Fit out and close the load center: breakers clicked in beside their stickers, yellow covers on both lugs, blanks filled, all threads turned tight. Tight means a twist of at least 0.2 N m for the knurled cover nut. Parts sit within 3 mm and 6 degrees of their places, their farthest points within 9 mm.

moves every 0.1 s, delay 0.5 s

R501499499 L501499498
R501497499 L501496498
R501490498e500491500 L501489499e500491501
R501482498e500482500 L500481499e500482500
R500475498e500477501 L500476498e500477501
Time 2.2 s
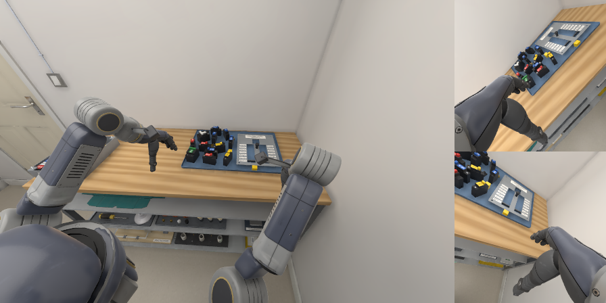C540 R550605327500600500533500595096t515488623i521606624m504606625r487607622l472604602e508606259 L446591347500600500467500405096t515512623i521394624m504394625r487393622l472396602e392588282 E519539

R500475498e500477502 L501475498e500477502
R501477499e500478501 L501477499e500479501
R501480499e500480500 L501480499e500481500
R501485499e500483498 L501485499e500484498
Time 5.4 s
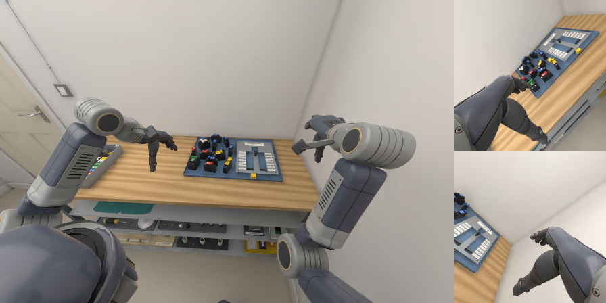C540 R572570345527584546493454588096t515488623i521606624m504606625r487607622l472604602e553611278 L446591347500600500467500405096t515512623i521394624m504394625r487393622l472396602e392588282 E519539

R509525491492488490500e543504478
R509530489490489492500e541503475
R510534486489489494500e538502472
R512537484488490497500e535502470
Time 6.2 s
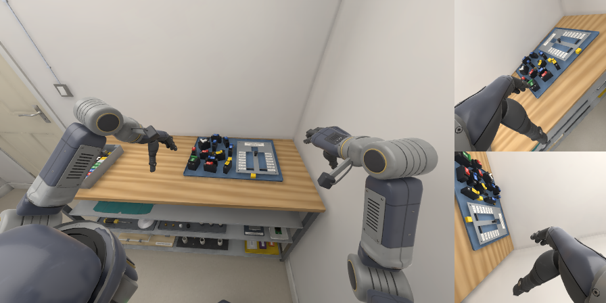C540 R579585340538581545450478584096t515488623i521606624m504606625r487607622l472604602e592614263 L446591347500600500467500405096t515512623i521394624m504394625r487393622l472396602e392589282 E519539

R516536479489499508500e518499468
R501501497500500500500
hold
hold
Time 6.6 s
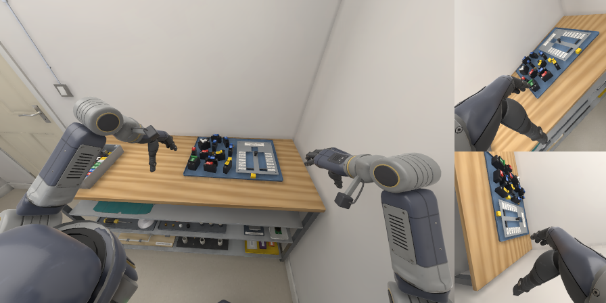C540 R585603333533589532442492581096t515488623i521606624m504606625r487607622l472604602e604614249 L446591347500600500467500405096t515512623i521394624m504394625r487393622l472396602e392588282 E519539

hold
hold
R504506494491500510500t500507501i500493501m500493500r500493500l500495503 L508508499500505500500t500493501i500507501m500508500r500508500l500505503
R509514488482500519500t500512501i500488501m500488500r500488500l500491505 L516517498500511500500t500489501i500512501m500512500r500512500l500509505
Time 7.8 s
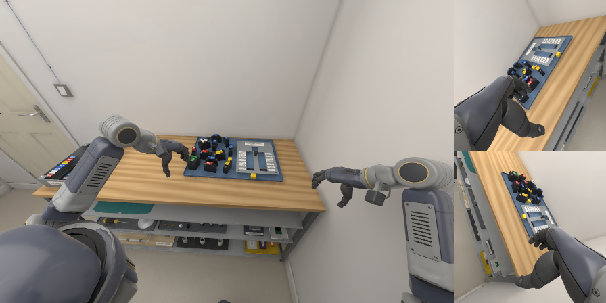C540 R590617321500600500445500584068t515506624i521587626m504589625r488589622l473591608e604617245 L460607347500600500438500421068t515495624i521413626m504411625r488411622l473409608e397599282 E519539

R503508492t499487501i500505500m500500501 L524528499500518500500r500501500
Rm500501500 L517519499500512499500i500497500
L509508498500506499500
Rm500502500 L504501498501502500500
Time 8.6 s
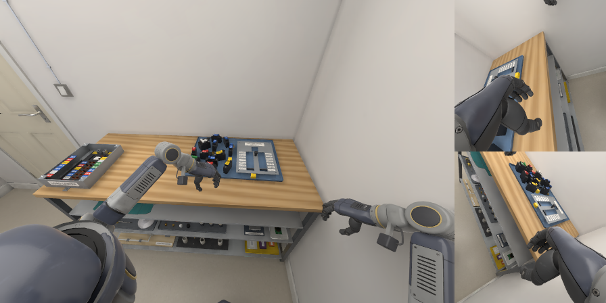C540 R595633308500600500447500585049t515516624i521580625m504580625r488581622l473583609e595629230 L482633347500600499406500467051t515486624i521420625m504420625r488419622l472417609e409610288 E519539

R494502516500511500500 L515501515500488500500
R490504527501518500500e497500508 L524503524500480500500
R487505535501524500500 L530503532500475500500
R485506538500527500500 L533503536500472500500
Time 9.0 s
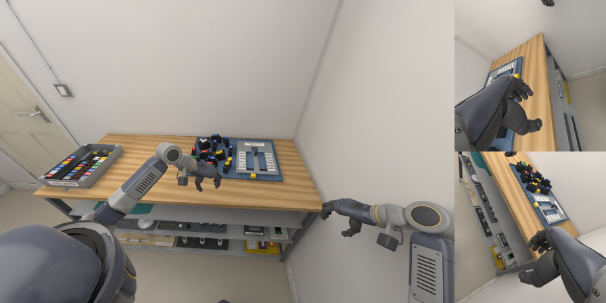C540 R595633308500600500448500585052t515514624i521580625m504581625r488581622l473583609e595629231 L482633347500600500406500467052t515487624i521420625m504420625r488419622l472417609e409610288 E519539

R485506540500528499500 L534503537501471500500
R485506539501528499500 L534504536501471500500
R486505536502526500500 L534503536501471500500e540490530
R489504528501520500500 L535503536501471500500e544486530
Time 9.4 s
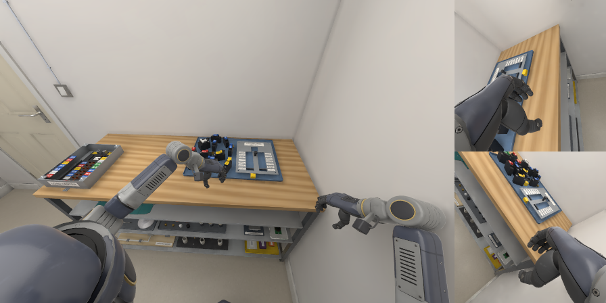C540 R591635320500600500471500596052t515513624i521580625m504581625r488581622l473583609e593629234 L492635358500600499418499443052t515487624i521420625m504420625r488419622l472417609e415609297 E519539

R493502518501513500500 L535503536501471500500e550484527
R496501508501507500500 L534503535501472500500e554482523
L532502533501473500500
L525501525501479500500
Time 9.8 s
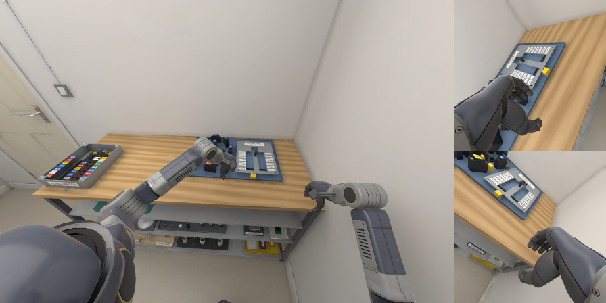C540 R585638336500600500512500599052t515513624i521580625m504581625r488581622l473583609e590627244 L506637374500600499449499414052t515487624i521420625m504420625r488419622l472417609e430606310 E519539

L516501517501486500500
L507500509501492500500
L501499502
hold
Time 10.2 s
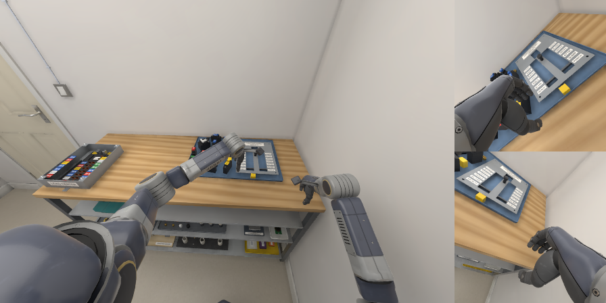C540 R583639341500600500524500597052t515513624i521580625m504581625r488581622l473583609e589626248 L521638390500600499489499401052t515487624i521420625m504420625r488419622l472417609e452598320 E519539

hold
R500499499
hold
hold
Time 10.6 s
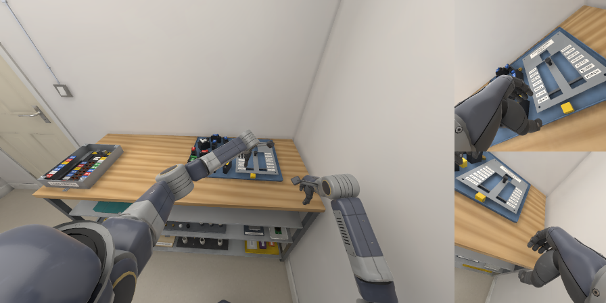C540 R583639341500600500524500597052t515513624i521580625m504581625r488581622l473583609e588626248 L525639395500600499502499400052t515487624i521420625m504420625r488419622l472417609e462595321 E519539

L499499498
hold
hold
hold
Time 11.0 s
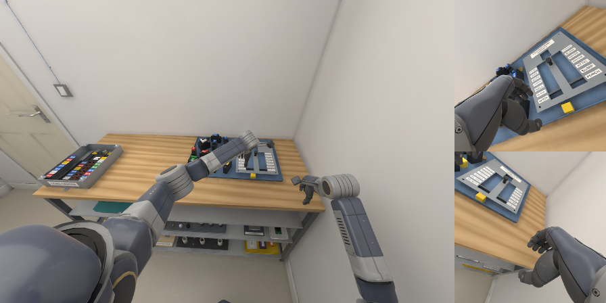C540 R583639341500600500524500597052t515513624i521580625m504581625r488581622l473583609e588626248 L525639395500600500502500400052t515487624i521420625m504420625r488419622l472417609e462595321 E519539

R500499498
Lt500503500i500496501m500498500r500501500
Lt500510501i501488502m500492501r500516495l501507500
Lt500519500i502483501m501483501r501532480l504527493
Lt500522498i503480498m502478500r502539456l507543472
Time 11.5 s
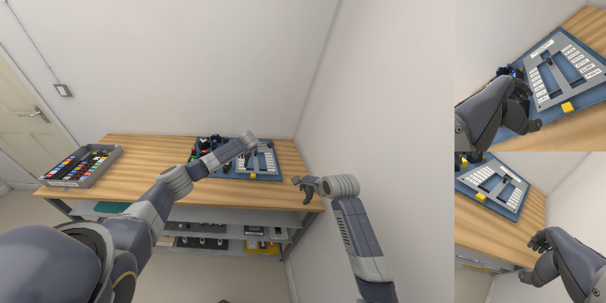C540 R583639341500600500524500597052t515513624i521580625m504581625r488581622l473583609e589626248 L525639394500600500502500400052t515487624i521420625m504420625r488419622l472417609e461595321 E519539

Li502486497m502482499r502525452l505536455
Ll502516460
Ll500501479
Lr500500495l500500495
Lr500500498l501500498
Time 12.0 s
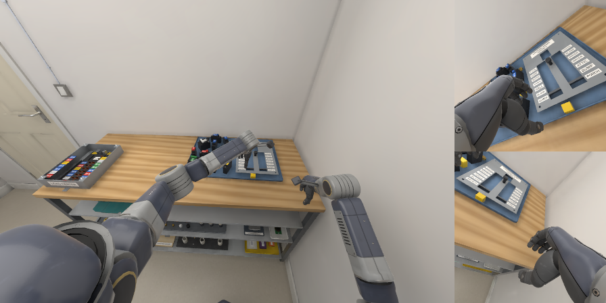C540 R583639341500600500524500597052t515513624i521580625m504581625r488581622l473583609e588626248 L525639394500600500502500400079t515500625i522405627m505408627r488443610l475435607e461595321 E519539

Rt500499500i500501500
Rt500495501i500506501m500503500r500496499l500499500 Ll500499497
Rt500487501i501515501m501511501r500478491l502487499 Ll500500498
Rt500479500i502520500m502519501r501463472l504468489
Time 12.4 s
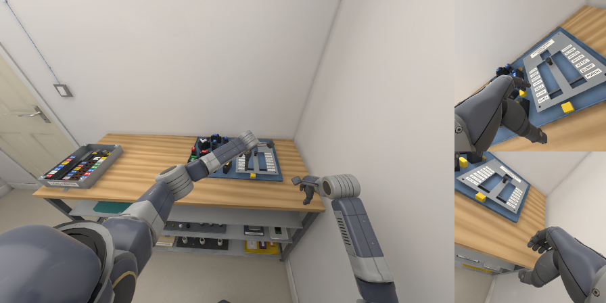C540 R583639341500600500524500597052t515513624i521580625m504581625r488581622l473583609e588626248 L525639394500600500502500400096t515512623i524394624m506394625r490460568l478461563e461595321 E519539

Rt500480498i503518498m502522500r502464456l507457465
Ri502511498r502481455l504470454
Rl502489466
Rt500497499l500499485
Rl501500498
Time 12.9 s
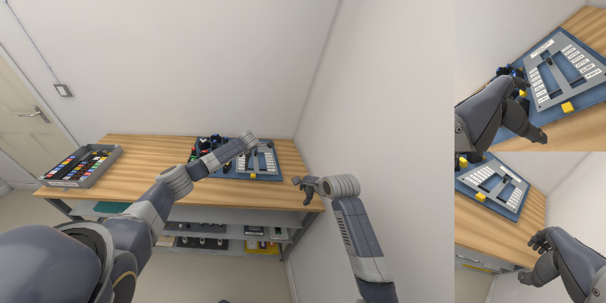C540 R583639341500600500524500597069t515505625i521591626m504587626r488568617l474576609e588626248 L525639394500600500502500400096t515512623i524394624m506394625r490460566l478461560e461595321 E519539

Rt500503501i500499501m500499500r500500499l500500496 Lt500496501i500503501m500502500
R499499499t500516502i500490501m500490500 Lt500485502i500514502m500510500
R499498499t500517502i500488501m500489500 L499498498t500483501i500516501m500512500
Rt500514501i500487501m500489500 Lt500486501i500513500m500512500
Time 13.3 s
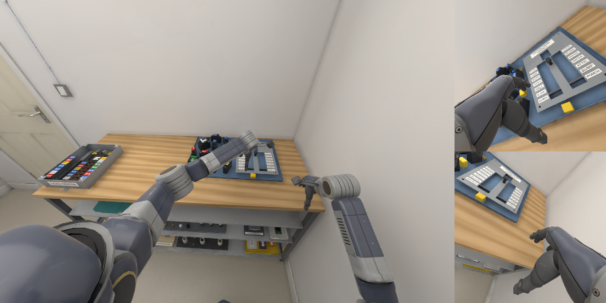C540 R583639341500600500524500597096t515489623i524606624m506606626r490540568l478539564e588626248 L525639394500600500502500400096t515512623i524394624m506394625r490460566l478461560e461595321 E519539

Rt500510500i500489500m500489500 Lt500489500i500510500m500512500
Rt500509500i500489500m500488500 Li500505500m500512500
Rt500505500i500491500m500488500 Lt500493500i500505500m500510500
Rt500503500i500496500m500495500 Li500504500m500505500
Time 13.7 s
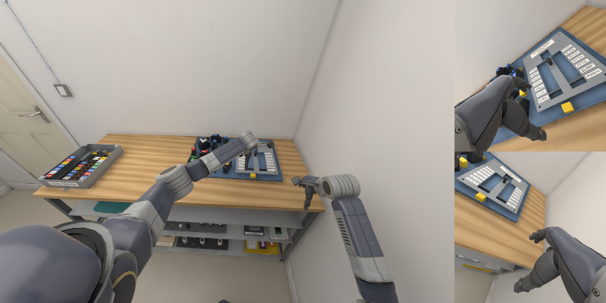C540 R583639341500600500524500597082t515500625i524597626m506598626r490540567l478539560e588626248 L525639394500600500502500400081t515500625i524406626m506402625r490460566l478461560e461595321 E519539

Rt500500499i500499500 Lt500498500i500501500m500501500
Rt501519497i499491499m500492498r500500498l501500498 Lt501481497i499510499m500509498r500500498l500499498
Rt500501500i500498500m500498500r500500499l501500500 Lt500498500i500502500m500502500r500500499l501500500
R499499499 Lt500503500r501500500
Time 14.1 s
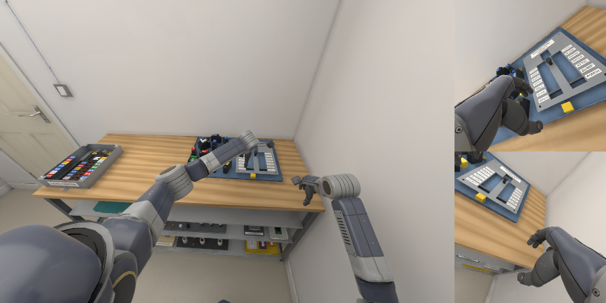C540 R583638341500600500524500597058t515511625i524583626m506584626r490540566l478539560e589626248 L525638394500600500502500400059t515489625i524415626m506416625r490460566l478461560e461595321 E519539

Rr500500501l500500501 L500499499m500496501r500500501
Rt500496500i500502500
hold
B500501501
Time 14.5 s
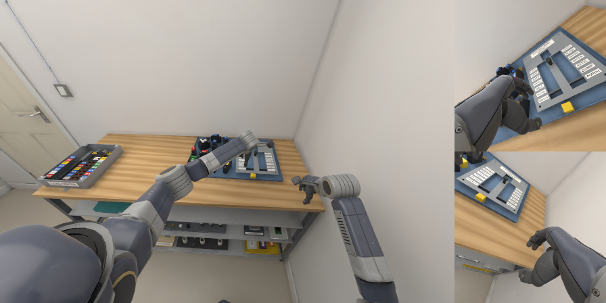C540 R583638341500600500524500597041t515522624i523577625m506578625r490540565l479539559e589626248 L525638394500600500502500400040t515477624i523423625m506423624r490460565l478461559e461595321 E519539

L499499499 B503507502
B507518504
R497500501499500499500 B511530506
R495500503499500499500 L495502503500500499500 B514540509
B518548511
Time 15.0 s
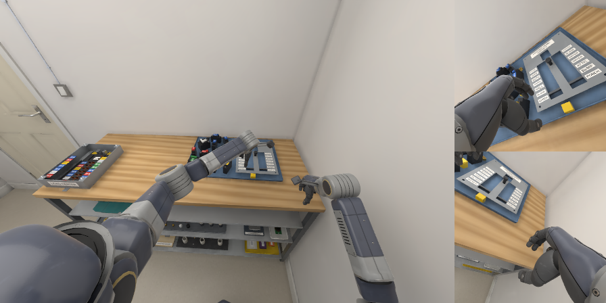C540 R583638341500600500524500597052t515513625i523581626m506580626r490540566l479539560e588626248 L525638394500600500502500400053t515487624i524420626m506419625r490460566l479461560e461595321 E519539

R497499500 B520554512
B521559512
B522561513
L499498498 B522560513
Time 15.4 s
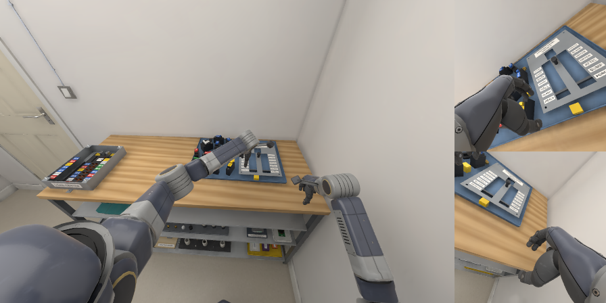C540 R582639342500600500524500597053t515513624i523581626m506580626r490540566l479539560e584626252 L524638395499600500502500400053t515487624i524420626m506419625r490460566l479461560e457595324 E519539

B521558513
B519554512
B517547511
B514538509
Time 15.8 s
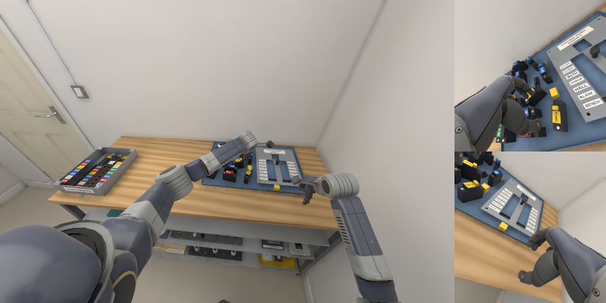C540 R583639341500600500524500597053t515513624i523581626m506580626r490540566l479539560e585626251 L525639394500600500502500400053t515487624i524420626m506419625r490460566l479461560e458595323 E519539

B511529506
B507518503
B503507501
hold
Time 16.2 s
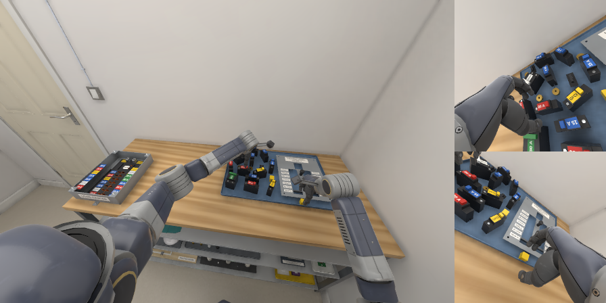C540 R583638341500600500524500597053t515513624i523581626m506580626r490540566l479539560e587626250 L525639394500600500502500400053t515487624i524420626m506419625r490460566l479461560e459595322 E519539

hold
hold
hold
hold
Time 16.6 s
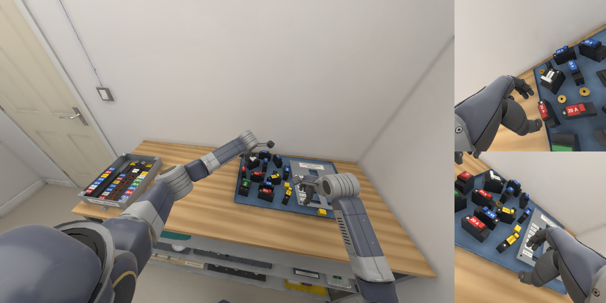C540 R584638340500600499524500597053t515513624i523581626m506580626r490540566l479539560e590626247 L526639394500600500502500400053t515487624i524420626m506419625r490460566l479461560e462595320 E519539

hold
hold
hold
hold
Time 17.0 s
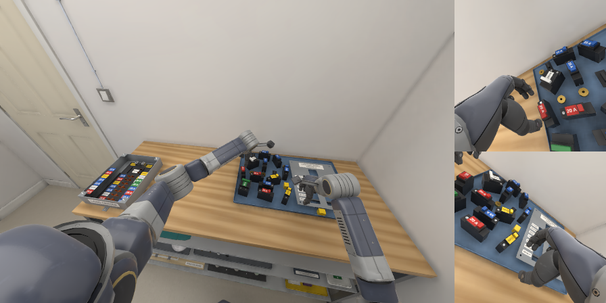C540 R583638341500600500524500597053t515513624i523581626m506580626r490540566l479539560e588626249 L525638395500600500502500400053t515487624i524420626m506419625r490460566l479461560e460595322 E519539

L499511499
L498523499500501500500
L498532499500502500500
L499533499
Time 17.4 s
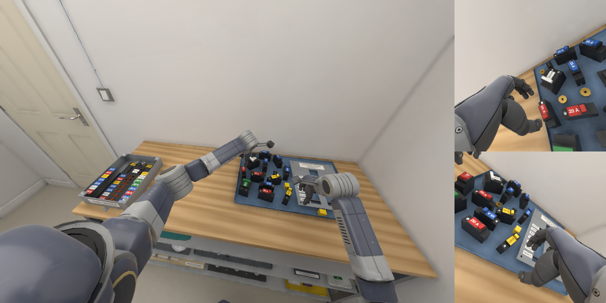C540 R583638341500600500524500597053t515513624i523581626m506580626r490540566l479539560e589626248 L525638394500600500502500400053t515487624i524420626m506419625r490460566l479461560e461595321 E519539

L500527498
L500517498
L499507499
hold
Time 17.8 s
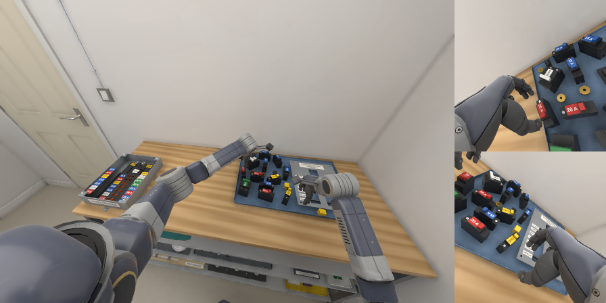C540 R583638341500600500524500597053t515513624i523581626m506580626r490540566l479539560e589626249 L525645395500600500501500400053t515487624i524420626m506419625r490460566l479461560e461599320 E519539

hold
hold
R496499508500505500500 Lt500498500i500505500m500505500
R492500518500510500500
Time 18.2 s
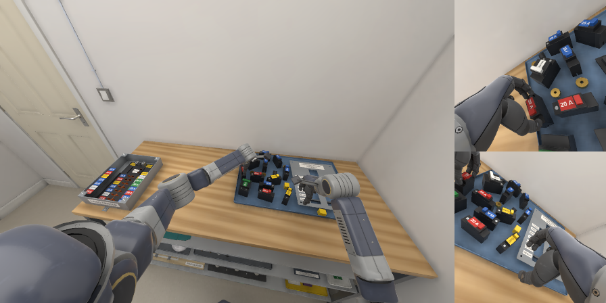C540 R583638341500600500524500597053t515513624i523581626m506580626r490540566l479539560e589626249 L525655395500600500500500400053t515487624i524420625m506420625r490460566l479461560e462602318 E519539

R489500528500515500500
R487500533500518500500 Lt500499500i500505500m500505500
R488499528500516499500 Li500505500m500505500
R492499518501511499500 Li500505500
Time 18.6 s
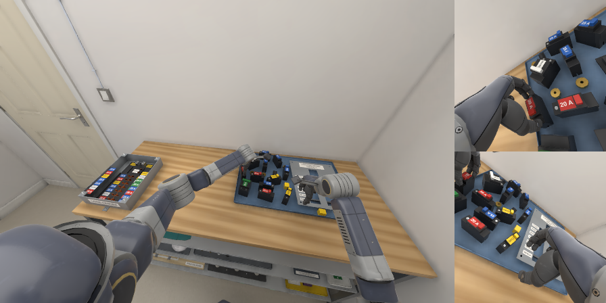C540 R582638343500600500527500596053t515513624i523581626m506580626r490540566l479539560e588625250 L525655395500600501500501400053t515487624i524420625m506420625r490460566l479461560e462602318 E519539

R496499508501506500500 L499503497t500499500i500506500m500499500
L499501497t501490499i499505499m500504499
L499495497t502470494i498514497m500513496r500499498l500500498
L499486498t504455485i498521494m499522492r500500497l500500497
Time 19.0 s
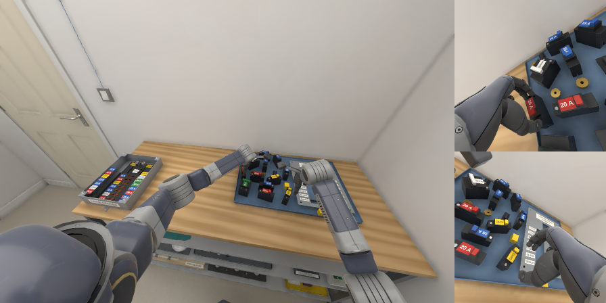C540 R577639355500600499548501588053t515513624i523581626m506580626r490540566l479539560e585619263 L525655395500600501500501400050t515489624i524423626m506426625r490460566l479461560e462602318 E519539

L499471499t504454482i498522493m499522491l501500497e497487507
L499460499t505453481i498526492m499526490r500500497l501500497
L500455499m500526489r500500497
L500456498t504456482i497524492m500524490l500500498
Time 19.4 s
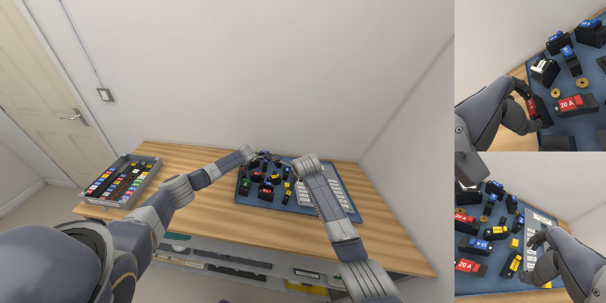C540 R576639357500600500553500585053t515513624i523581626m506580626r490540566l479539560e583618265 L525654394500600500500500400040t515483624i523428625m506428625r490460566l479461559e462601318 E519539

L500465498t503461486i497519494m499520492r500500497l500500498
R500500499 L500477499t503468491i498514497m498516495l500500498
L500488499t502477495i499510498m499512497r500499497l500499498
Lt501485497i499507499m500508498r500499497l500499498
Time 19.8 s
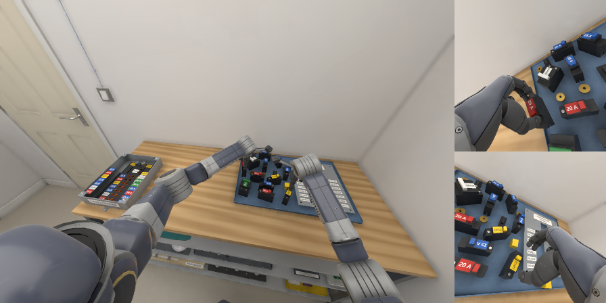C540 R576638357500600500553500585053t515513624i523581626m506580626r490540566l479539560e583618264 L525640394500600500500500400038t515482624i524429625m506429625r490460562l479461556e461596321 E519539

Lt501490498i499505499m499507498
Lt500492499i500504499m499506498r500499498l500499498
R500501499 Lt500492499m500505498l500499499
R500509499 Lt501485498i499507499m500508498r499498500l500499500
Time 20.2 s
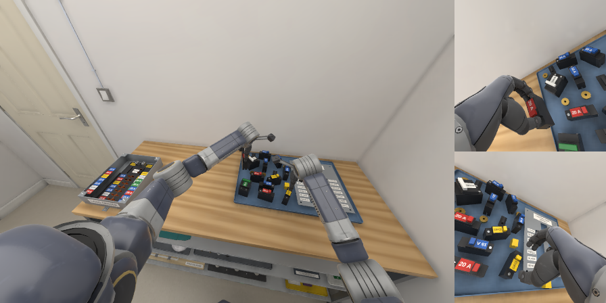C540 R576639357500600500553500585053t515513624i523581626m506580626r490540566l479539560e583618264 L525629394500600500500500400038t515482624i524429625m507429626r490460559l479461553e461592322 E519539

R500520498500501500500 Lt502473494i499511498m500513496r499499501l500500501
R500529498 Lt504459487i498518495m499519493
R500532499500501500500 Lt504459486i498520494m499520492
R500526499 Lt503462487i498519494r500499499l500499499
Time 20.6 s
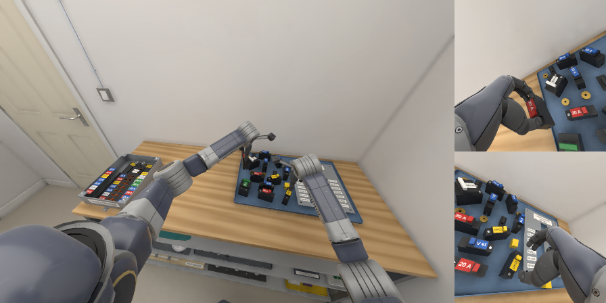C540 R576639357500600500553500585053t515513624i523581626m506580626r490540566l479539560e583618264 L525629394500600500500500400040t515484624i524429625m506429625r490459556l478459551e461592322 E519539

R500516498 Lt502467490i498517495m499518493
R499507498 Lt502473493i498514497m500515495
Lt501480496i499510498m500512497
Lt501485497i499508498m500509497r500500499
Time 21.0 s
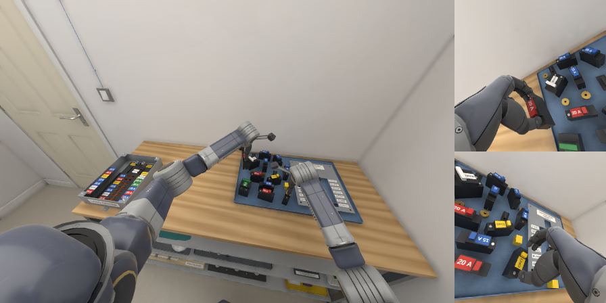C540 R577650357500600499554501584053t515513624i523581626m506580626r490540566l479539560e581621261 L525629394500600500500500400038t516482624i524429625m506429625r490458557l478459552e461592322 E519539

Lt500488498i500506499m500508498
Lt500491499i499505499m500507498
Rt500506500i500495500m500495500 L499498496500503500500i500504499m500506498r500500501l501500501
L496498491500510500500t501484498i499507499m499509498l501501501
